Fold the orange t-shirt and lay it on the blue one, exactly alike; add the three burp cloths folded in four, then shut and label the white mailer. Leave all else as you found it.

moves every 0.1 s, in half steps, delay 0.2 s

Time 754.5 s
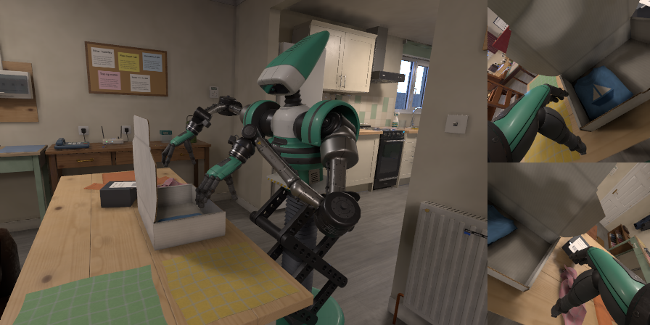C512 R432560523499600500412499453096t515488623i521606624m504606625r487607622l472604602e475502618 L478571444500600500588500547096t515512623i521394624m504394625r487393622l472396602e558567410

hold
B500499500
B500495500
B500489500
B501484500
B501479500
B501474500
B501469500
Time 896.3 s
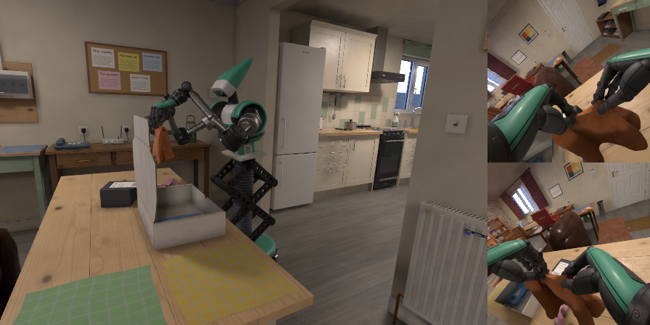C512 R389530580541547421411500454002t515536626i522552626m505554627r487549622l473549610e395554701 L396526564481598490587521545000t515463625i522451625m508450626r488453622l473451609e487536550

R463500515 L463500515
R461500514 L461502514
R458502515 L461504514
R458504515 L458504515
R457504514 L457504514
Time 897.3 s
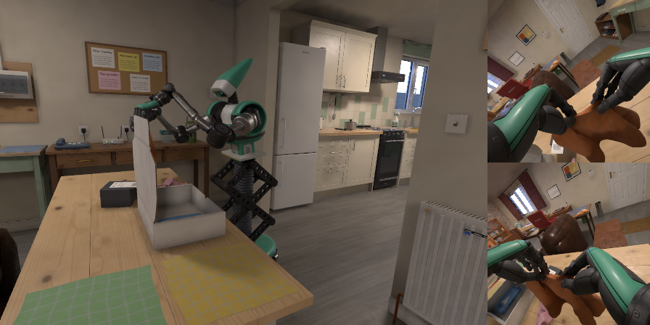C512 R367532587541547422411500454002t515536626i522552626m505554627r487549622l473549610e393552707 L374528571482598490587521545000t515463625i522451625m508450626r488453622l473451609e468535558

R459506498 L459510498
R459510498 L460510497
R459514498 L460512497
R460516497 L460516497
R461518495 L460520497
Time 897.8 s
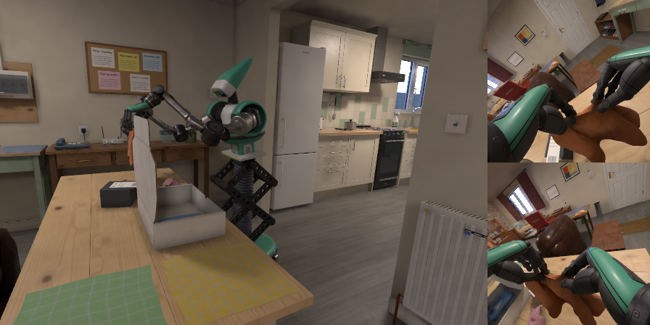C512 R355534587541547422411500454002t515536626i522552626m505554627r487549622l473549610e392550705 L362531571482598491587521545000t515463625i522451625m508450626r488453622l473451609e461533563

R461522495e497490489 L462522493
R462524493 L463522492
R464524494 L465524493
R466522494 L466524494
R467524492 L469524493
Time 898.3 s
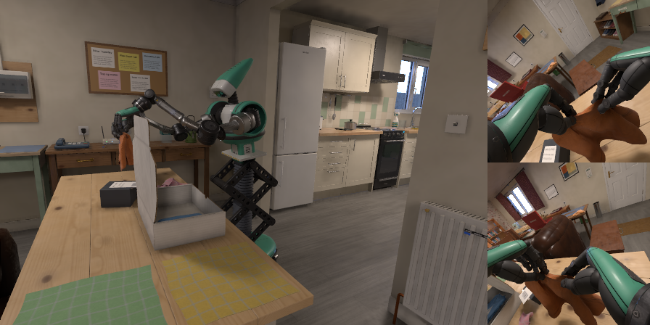C512 R344540586541547422411500454002t515536626i522552626m505554627r487549622l473549610e391547701 L351536570482598491587520545000t515463625i522451625m508450626r488453622l473451609e456533568

R470524491 L470524491
R473522491 L474524489
R473522491 L476522490
R477522491 L478520489
R481518493 L482518491
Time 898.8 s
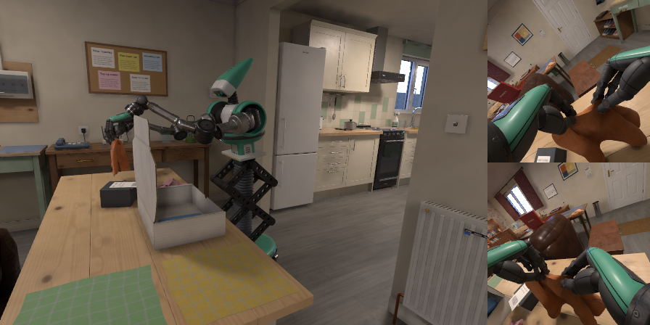C512 R335547584541547422411500454002t515536626i522552626m505554627r487549622l473549610e392545695 L342543568482598491587521545000t515463625i522451625m508450626r488453622l473451609e451533573

R489508495 L489510495
R497502498
hold
hold
hold
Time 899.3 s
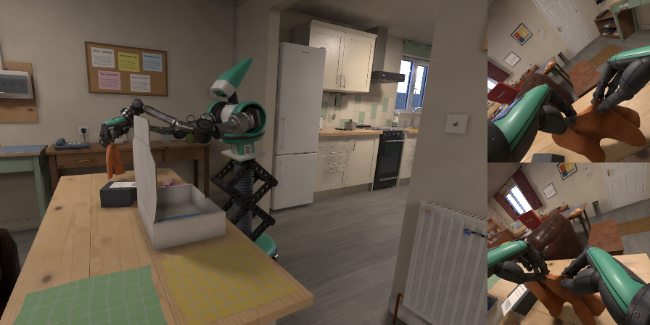C512 R331551582541547422411500454002t515536626i522552626m505554627r487549622l473549610e393542690 L338547566482598491587521545000t515463625i522451625m508450626r488453622l473451609e449532576

hold
hold
hold
R499498502
hold
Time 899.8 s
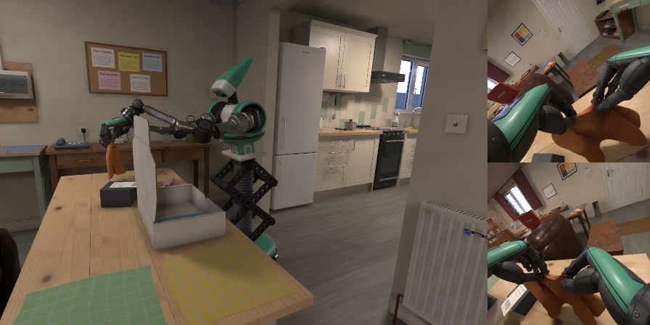C512 R331551582541547422411500454002t515536626i522552626m505554627r487549622l473549610e393542690 L338547566481598490587521545000t515463625i522451625m508450626r488453622l473451609e449532576

hold
hold
hold
hold
hold
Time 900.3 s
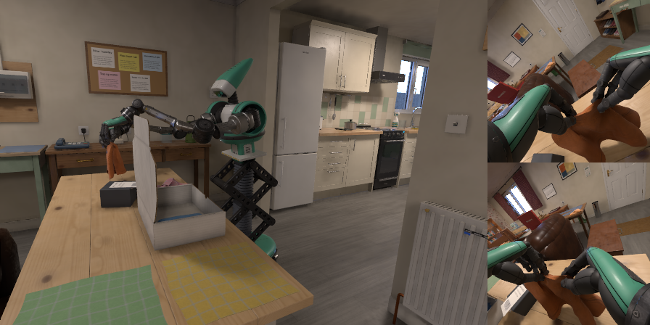C512 R331551582541547422411500454002t515536626i522552626m505554627r487549622l473549610e393542690 L338547566481598490587521545000t515463625i522451625m508450626r488453622l473451609e449532576

hold
hold
R501500503 L502500501e503494495
R506508506499500502500 L505510503
R512520507 L510520506499500502500
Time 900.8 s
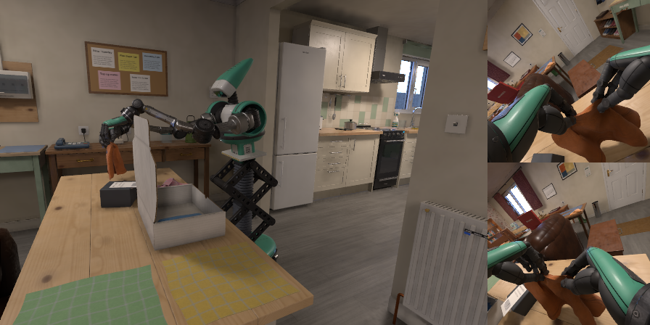C512 R331551582541547422411500454002t515536626i522552626m505554627r487549622l473549610e393542690 L338547566481598490587521545000t515463625i522451625m508450626r488453622l473451609e449532576

R514528508499500502500 L514528508
R515526509498500503500 L515528509499500502500
R518524513 L519526511499500502500
R522522513499500502500 L522526513499500502500
R526520516498500503500 L526522516499500502500
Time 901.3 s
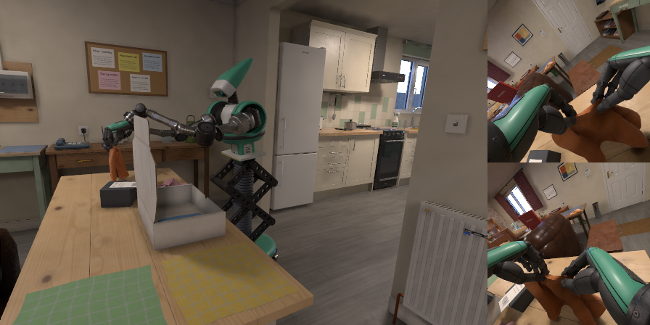C512 R333556584540547421411498454002t515536626i522552626m505554627r487549622l473549610e394548694 L341553568480597490587522545000t515463625i522451625m508450626r488453622l473451609e453536573

R529518518 L527518517499500502500
R531514519499500502500 L531516519498500503500
R534512521499498502500 L536514522
R539510524498498503500e507524546 L540512522499500502500
R544510524 L542512523499500502500
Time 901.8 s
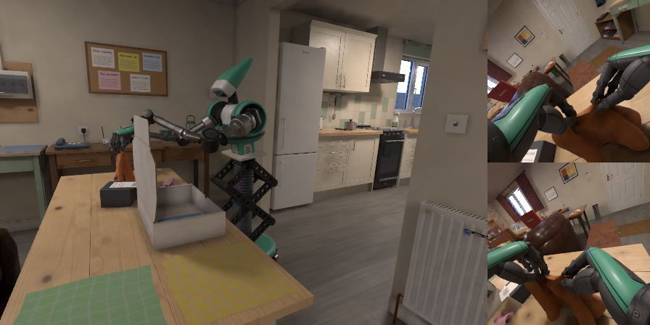C512 R340561588538547420411495455002t515536626i522552626m505554627r487549622l473549610e396557702 L348558572477597488586525544000t515463625i522451625m508450626r488453622l473451609e459544569

R544512524499500502500 L541514525499500502500
R540514522499500502500 L540518522499500502500
R539518521496498502500 L539522521499500502500
R539522521 L539524521e531514488
R538526523499500502500 L539526521499500502500e531512488
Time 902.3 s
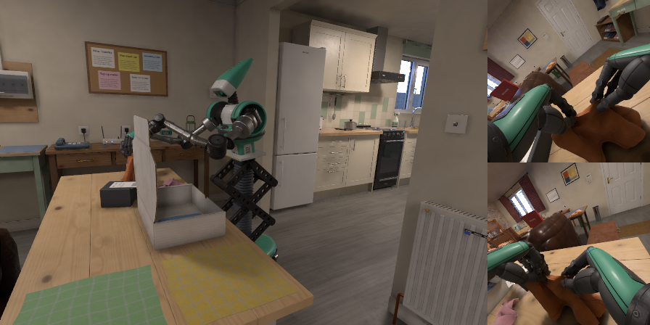C512 R351565594537547420411493455002t515536626i522552626m505554627r487549622l473549610e400564714 L359562578475596487585528544000t515463625i522451625m508450626r488453622l473451609e468550565

R538526523498500503500 L538526523
R539526521 L538528523499500502500
R539524521499498502500 L539526521
R537524520499498502500 L539526521499500502500
R537524520498500503500 L537526520499500502500
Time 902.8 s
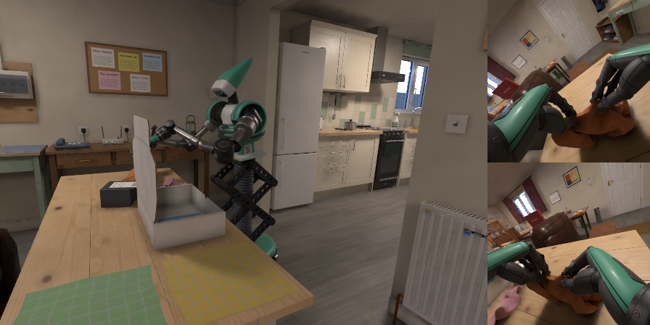C512 R362572600536546419411489455002t515536626i522552626m505554627r487549622l473549610e406570723 L369570584473595486584531544000t515463625i522451625m508450626r488453622l473451609e476554563

R537522520 L537526520499500502500
R537522520499498502500 L538524518499500502500
R538520518499498502500 L535520519499500502500
R537518520499500502500 L535518519499500502500
R535514519499500502500 L535516519499500502500e524504496
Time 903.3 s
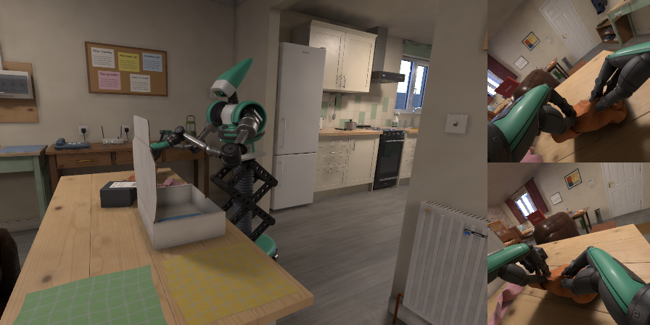C512 R372578605535546419412487454002t515536626i522552626m505554627r487549622l473549610e412574731 L379577589470594485584533544000t515463625i522451625m508450626r488453622l473451609e485559562

R534512518499500502500 L534516518497500501500e522502495
R532512517499500502500 L532514517499500502500e521504496
R530512516499498502500 L530512516499500502500
R530510516499498502500 L530512516499500502500
R528506515499500502500 L528508515
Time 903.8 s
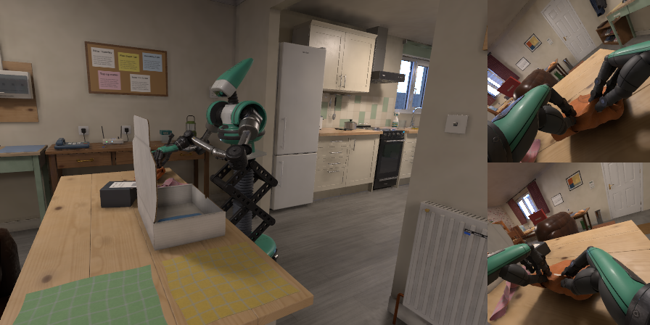C512 R381582610534546418412485455002t515536626i522552626m505554627r487549622l473549610e420577738 L389581594468593484583536543000t515463625i522451625m508450626r488453622l473451609e492561561

R527504514499500502500 L527508514499500502500
R523504512499500502500 L523506512
R514504508 L514504508
hold
hold
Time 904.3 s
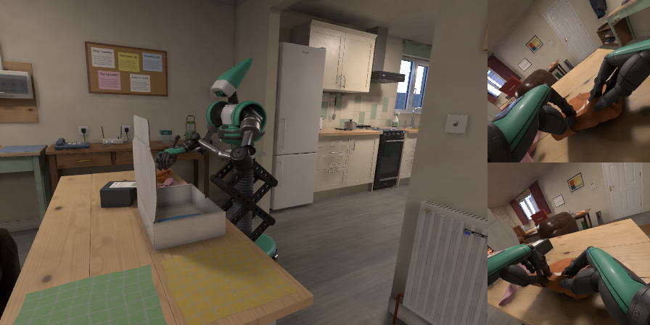C512 R389585614533546418412483455002t515536626i522552626m505554627r487549622l473549610e425579742 L396584598467593483582537543000t515463625i522451625m508450626r488453622l473451609e497562560

hold
hold
hold
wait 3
R503504502 L504504500
R507508504 L508510502
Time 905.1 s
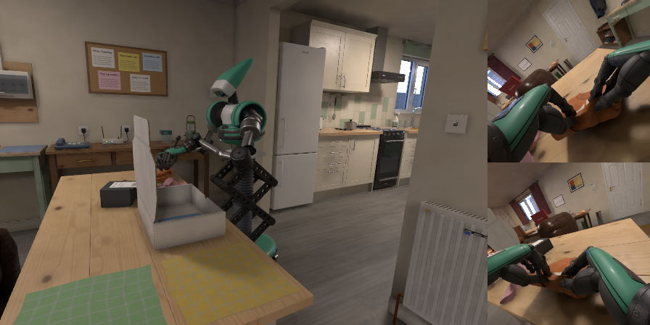C512 R389585614533546418413483455002t515536626i522552626m505554627r487549622l473549610e426579743 L397584598467593483582537543000t515463625i522451625m508450626r488453622l473451609e497562561

R510510503 L509516505
R510512503 L509516505
R509512505 L508514502
R507510504 L508512502
R503506502
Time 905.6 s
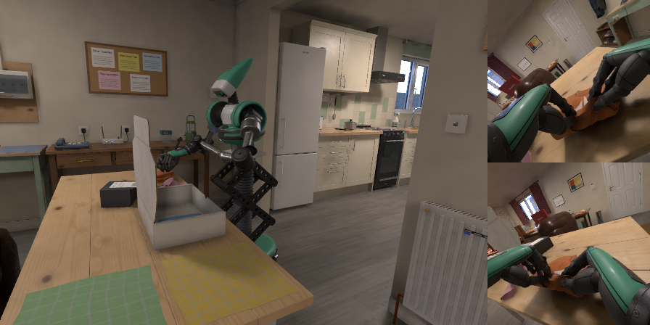C512 R391587615533546418413483455002t515536626i522552626m505554627r487549622l473549610e428579744 L398587599467593483582537543000t515463625i522451625m508450626r488453622l473451609e498563561

L502502501
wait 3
R502498501t504539481i497480491m500489494r500501500l499502500 L502500501t504466483i497517491m497511493r499498500l499498501
R502498504t502518492i498498499m499502497r499511501l498508501 Lt502486494i499500499m496498498r499489501l497488502
R502498504t500491499i499517501m499514499r499521500l498521501 L503500502t500511500i500484501m496482499r499480501l497478502
R501498503t500480499i500516499m499518499r500522500l500525500 L503498502t500521500i500476500m496477499r500479500l501475500
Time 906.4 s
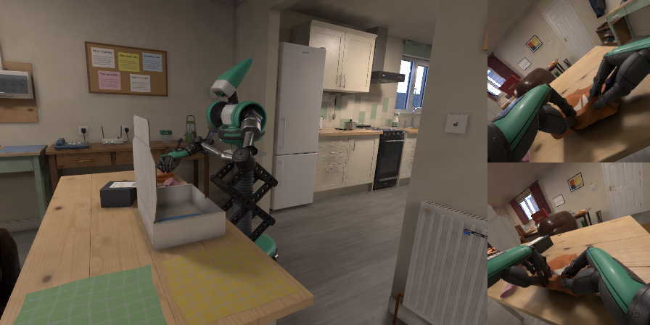C512 R392589615533546418413483455002t515536626i522553626m505554627r487549622l473549610e428579744 L399588599467593483582537543000t515463624i522451625m509449626r488452622l473451609e500564561

R501498503t500476500i500520498m500518499r501514499 L503498502t500525501i499476499m497479499r501486499
R502498504t500485499i500512498m500511499r501509499 Lt500514500i499486499m499489500r501492499l503493498
R502498504t500496499i500506499m500504499l500504499 L502500501t500504500r500493499l501497499
R502498504t500501500i500501500 L503500502t500499500i500501500
Rm500499500 L503498502i500501500m500501500
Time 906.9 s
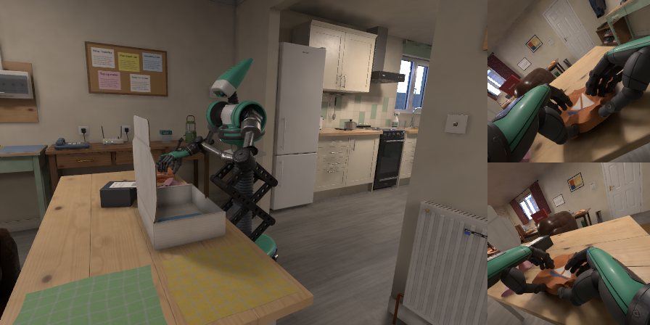C512 R392588616533546418413483455042t515518624i521574625m504575625r487572622l473576610e429579745 L400588600467593483582537543043t515482624i521425625m504425625r487430622l473424610e500564561

R501494503502500501500 L502496501r500499500
R492484509510498506500 L501488491499506497500
R483476516519494511500 L501478482501514494500
R477472519522494513500 L502474478502516492500
R477472519524494515500 L500474477502516492500e515458472
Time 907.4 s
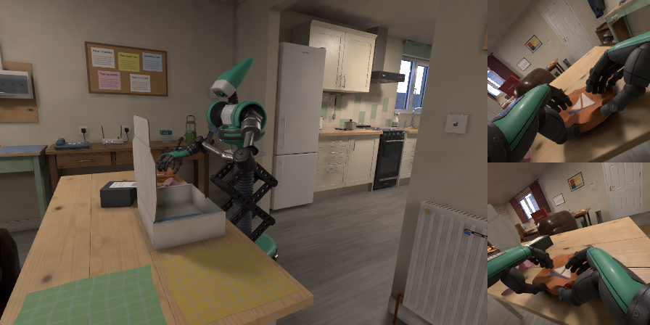C512 R392587618533549420413483454042t515518624i521575625m504575625r487575622l472577609e428578746 L400587599467593483583537541042t515482624i521425625m504425625r487424621l473423609e500563560

R478470517524494515500 L500472477502516492500
R478470517525494513500 L500472477502516492500
R478472517525494513500 L502474478502516492500
R478472517524494515500 L500474477502516492500
R478470517522494513500 L500474477502516492500
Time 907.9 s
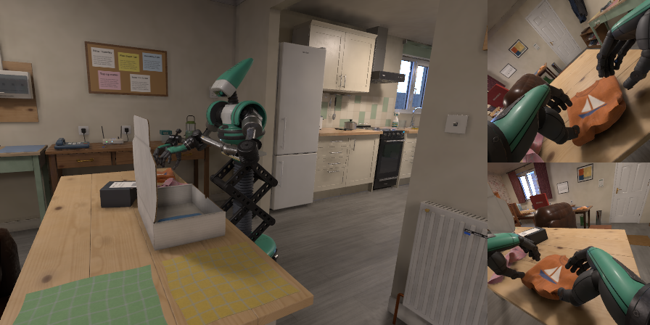C512 R386580623530570435418484445042t515518624i521575625m504575625r487575622l472577609e417570747 L401580593472596490591529528042t515482624i521425625m504425625r487424622l473422609e504552553

R478470517525494513500 L502474478502516492500
R480472518525494513500 L500472477504516493500
R478472517524494515500 L500472477504516493500
R478472517524494515500 L500474477501516494500
R481474516523494512500 L501476479501514494500
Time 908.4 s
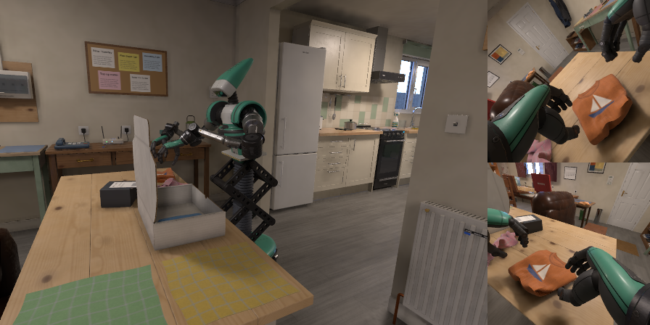C512 R380573629523586454423487437042t515518624i521575625m504575625r487575622l472577609e407563745 L401573587479598496597522514042t515482624i521425625m504425625r487424622l473422609e508544549

R489484510515496507500e479478492 L500484488500508496500
L500494496501504498500
hold
R500500500
hold
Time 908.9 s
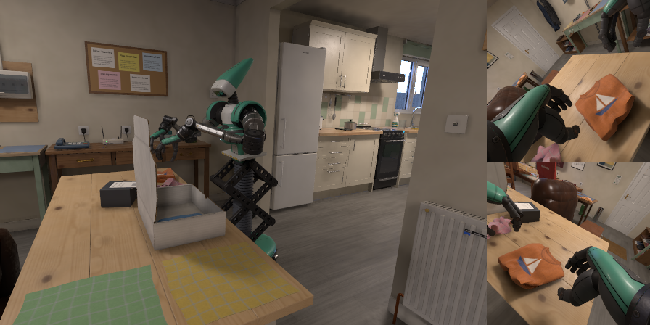C512 R376568633517594469426491433042t515518624i521575625m504575625r487575622l472577609e401557742 L401568583483598499598517504042t515482624i521425625m504425625r487424622l473422609e509540548

hold
R501500498
R501502498
hold
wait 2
B503500500
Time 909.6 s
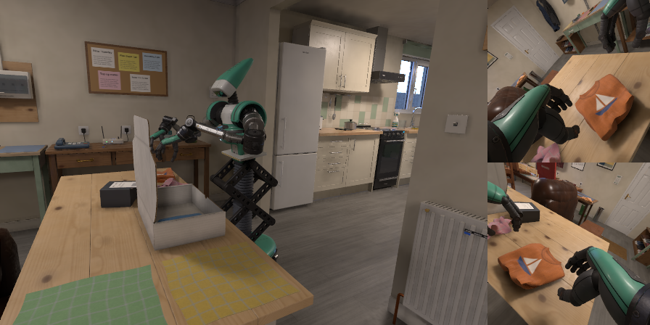C512 R376569632517594469427491433042t515518624i521575625m504575625r487575622l472577609e401557742 L401569583483598499598517504042t515482624i521425625m504425625r487424622l473422609e509540548

B509500500
B516500500
B518500500
B513500500
hold
hold
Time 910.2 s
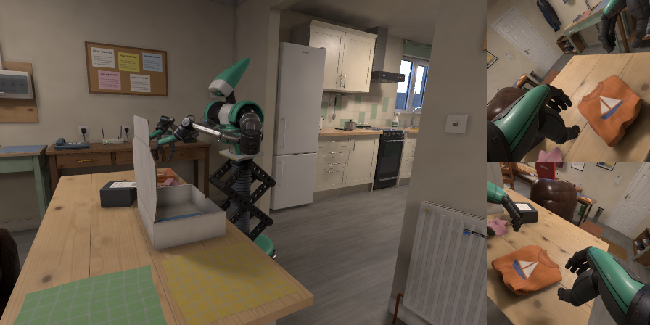C512 R371569630517594469426491433042t515518624i521575625m504575625r487575622l472577609e396557739 L396569581483598499598517504042t515482624i521425625m504425625r487424622l473422609e504540545

hold
hold
hold
hold
hold
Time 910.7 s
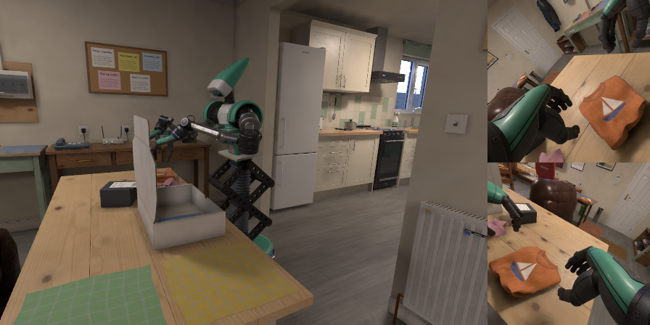C512 R370568629517594469427491433042t515518624i521575625m504575625r487575622l472577609e395557739 L396568581482598499598518504042t515482624i521425625m504425625r487424622l473422609e503539545

hold
hold
hold
R498498508503500502500 L496502507501498498500t500505500i500495500m500495500r500495500l500495500
R494496517505502503500 L493504515500496496500t500510500i500490500m500489500r500490500l500489500
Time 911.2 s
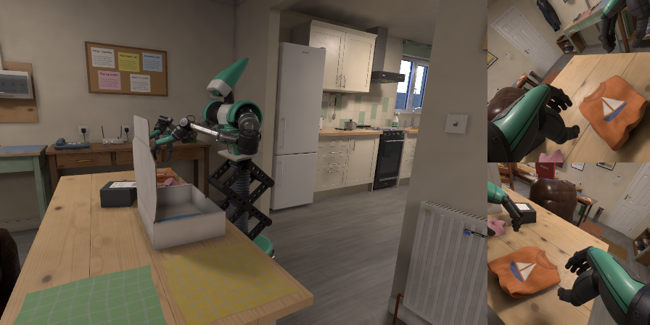C512 R370569629517594469427491433042t515518624i521575625m504575625r487575622l472577609e395557739 L395568580483598499598517504042t515482624i521425625m504425625r487424622l473422609e503540545

R493494524507504504500 L490506520500496496500i500490500m500490500
R493496524510502503500 L489506522500496496500
R493496524510502503500 L489506522500494496500
R492496525510504506500 L489508519500494496500
R491494527510504506500 L488512521500494496500
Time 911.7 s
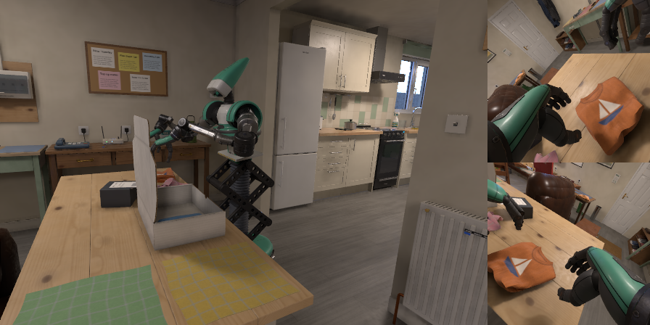C512 R368568634514596474426493434042t515518624i521575625m504575625r487575622l472577609e394555741 L393570584486599499599514507061t515491624i521415625m504415625r487415622l473412609e498542546

R491492527511502505500 L489514522501494494500
R491494527513502506500 L489514522501492494500
R492496525512504507500 L489516522500492493500
R492496525512504507500 L489518522500494493500
R492496525513504506500 L489518519501494494500
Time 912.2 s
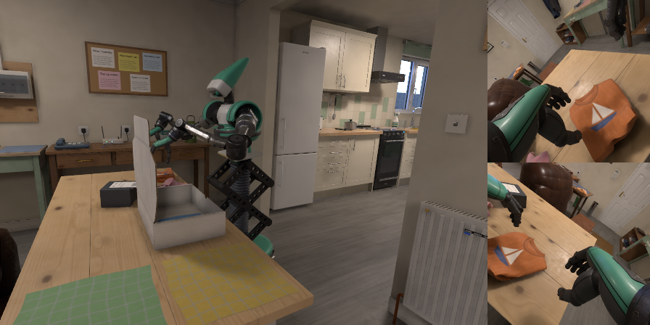C512 R366567641509598484424496435042t515518624i521575625m504575625r487575622l472577609e394552744 L390573590491600500599509514062t515491624i521414625m504414625r487415622l473411609e490547548

R491496523513504506500 L490520517501492494500
R492496521513504506500 L492520516500492493500
R490498520513504506500 L494520513500492496500
R490498520510502506500 L494522510500494496500
R491500518505502503500 L494522510
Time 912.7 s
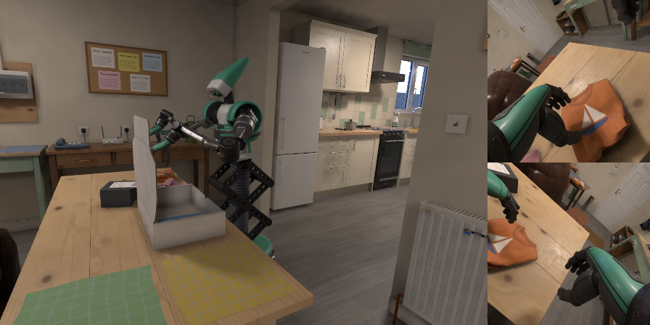C512 R363566648503600495421499438042t515518624i521575625m504575625r487575622l472577609e393549745 L388579595498600500598502521062t515491624i521414625m504414625r487415621l473411609e482550552

R492500516 L495524509500498500500
R493500515 L498526508500498500500
R493498515 L498524508500498500500
R493498512 L499524506500498500500
R494500510 L499526506500498500500
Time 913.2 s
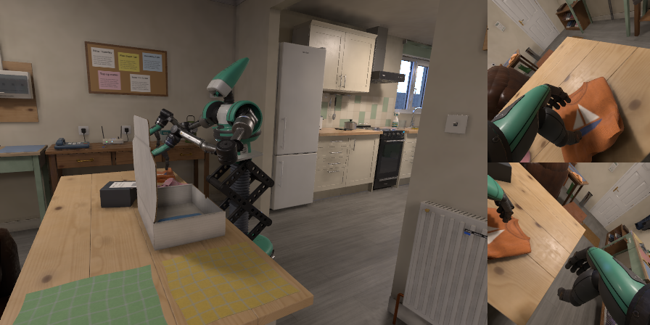C512 R361566653500600500421500439042t515518624i521575625m504575625r487575622l472577609e393547748 L387585598500600500597500524062t515491624i521414625m504414625r487415621l473411609e479554555

R494500510 L498526503500498500500
R495500509 L499524502
R498500508 L499520502500498500500
R499498506 L499518502e500500500
hold
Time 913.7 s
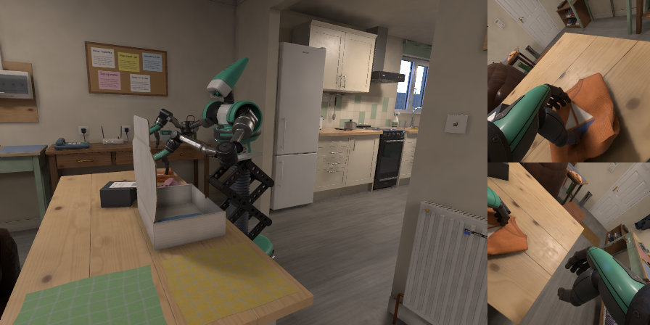C512 R359566656500600500420500439042t515518624i521575625m504575625r487575622l472577609e395546750 L386592599500600500597500526062t515491624i521414625m504414625r487415621l473411609e480556556

L500502500
R500500500
hold
L500500500
L490500497500498500500
L482500491
L476500490500496500500
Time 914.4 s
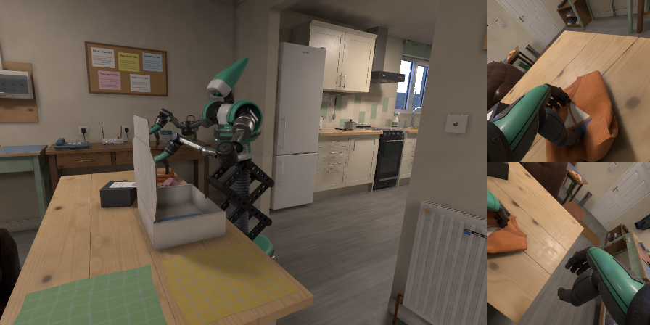C512 R359566657500600500421500439042t515518624i521575625m504575625r487575622l472577609e395545751 L386595599500600500596500527062t515491624i521414625m504414625r487415621l473411609e480556556

L472500488
L470500489499496502500
L468498488499494502500
L465498488500494500500
L464500485500494500500
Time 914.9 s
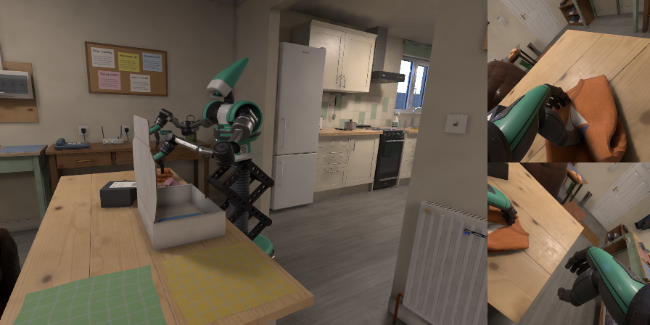C512 R359566657500600500420500439042t515518624i521575625m504575625r487575622l472577609e395545751 L379595596500600500596500530062t515492624i521414625m504414625r487415621l473411609e475557558

L463500487
L463500484499496502500
L463500484499494502500
L462500486499494502500
L462498486499494502500
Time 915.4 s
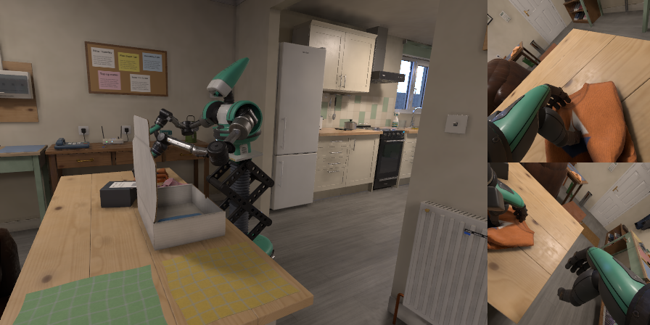C512 R359566657500600500420500439042t515518624i521575625m504575625r487575622l472577609e395545751 L369595593500600500594500534062t515492624i521414625m504415625r487415621l473411609e468556562

L464498485500494500500
L466500486500494500500e475488511
L466500486499494502500
L470500489499496502500
L471498490500496500500
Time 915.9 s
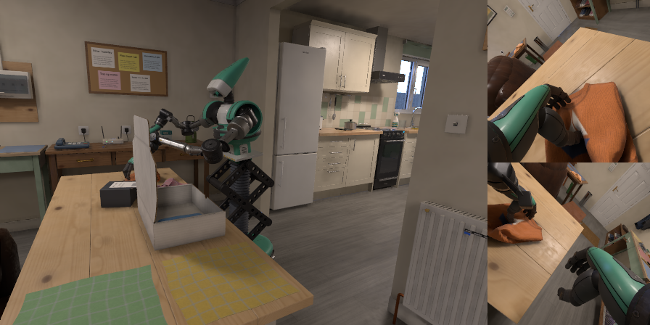C512 R359566657500600500420500439042t515518624i521575625m504575625r487575622l472577609e395545751 L359595589500600500592500539062t515492624i521414625m504414625r487415621l473411609e461554566

L476500490500496500500
L479500492
L489498495499498502500
L497498498
hold
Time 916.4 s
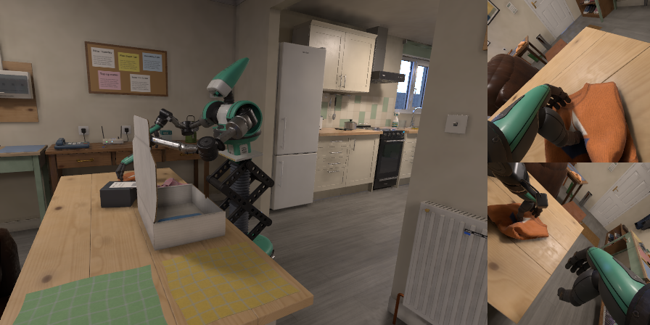C512 R358566657500600500420500439042t515518624i521575625m504575625r487575622l472577609e395545751 L351595586500600500591500542062t515492624i521414625m504414625r487415622l473411609e455553570

hold
hold
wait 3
L500506500
L497510501
L494508499500498500500
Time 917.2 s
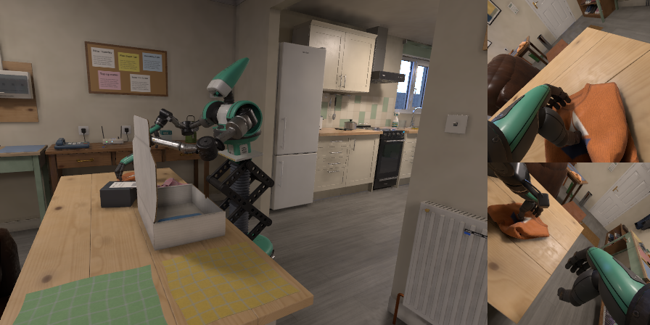C512 R359566657500600500420500439042t515518624i521575625m504575625r487575622l472577609e395545751 L351595586500600500590500543062t515492624i521414625m504414625r487415621l473411609e455553570

L492504498500496500500
L489504495502494501500
L484504492502494501500t501498501
L478502489500494500500t501497501
L475502487
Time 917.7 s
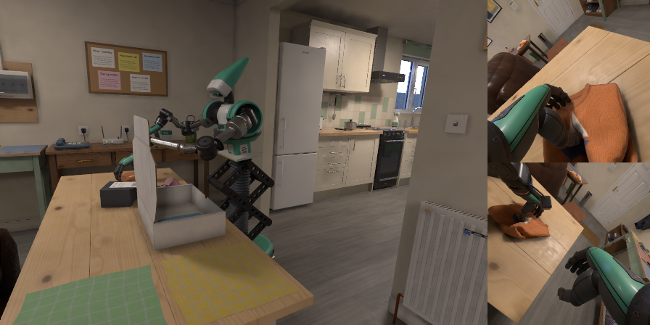C512 R359566657500600500420500439042t515518624i521575625m504575625r487575622l472577609e395545751 L349596586500600500589500545064t514494624i521414625m504414625r487415621l473411609e453552572

L472502488499496502500t501497500i500501500r500501500l500502500
L471502487499494502500t501493500i500504500m500502500r500506500l500507500
L471502487t501486499i500507500m500503499
L474502489499496502500t501482499i500509500m500505499
L485502493t501487499m500505500r500504500l500503500
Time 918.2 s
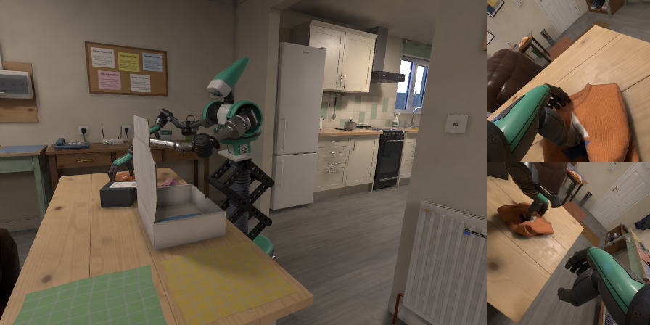C512 R359566657500600500420500439042t515518624i521575625m504575625r487575622l472577609e395545751 L343596583500600501587499549064t514494624i521416625m504415625r487416622l473414609e448550577

Li500505500m500506501r500506500l500506500
Lt500498500i500504500m500505500r500507500l500507500
Lm500504500r500507500l500507500
Lm500503500r500505500l500505500
Lt500500501r500504500
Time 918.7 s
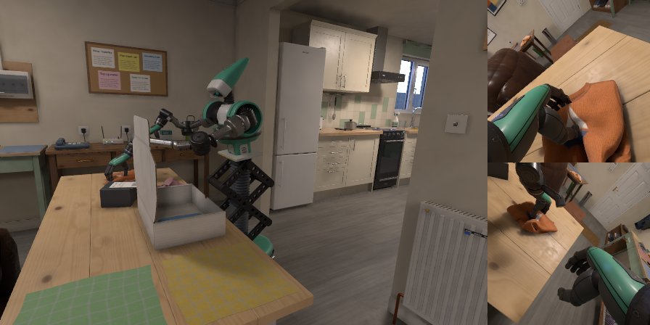C512 R359566657500600500421500439042t515518624i521575625m504575625r487575622l472577609e395545751 L339596581500600501586500551041t515480624i521425625m504422625r487425622l473424609e445548579

L499494497m500502500l500502500
L499486497i500501500r500502500l500502500
L500478500t500499500m500502500r500502500l500502500
L500472500i500502500m500502500r500503500l500502500
L501468498l500502500
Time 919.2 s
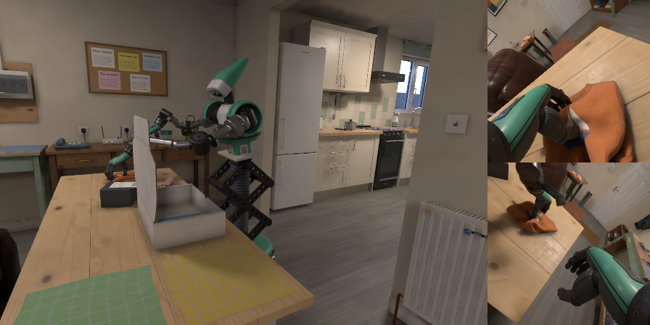C512 R359566657500600500420500439042t515518624i521575625m504575625r487575622l472577609e395545751 L339595581500600500586500551039t515481625i521427625m504426625r487431622l473429609e445548579

L501468498500502500500
L499468497500506500500t500504500i500493500m500494500r500489500l500489500
R500500500 L499466495500510500500t500510500i500488500m500489500r500484500l500484500
L500466493500510500500t500511500i500487500m500488500l501486500e502482485
L501468494500510500500m500492500r500489500l501493500
